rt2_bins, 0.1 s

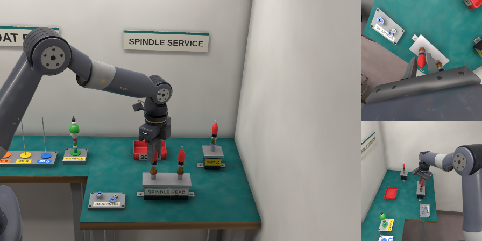R 582 79 151, -1 0 -100, 77 64 -1, 27. Base. Camera 186 -1042 921, 34 81 -48, 93 -36 6

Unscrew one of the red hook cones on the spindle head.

0 128 128 128 127 128 87 192 128 128 128
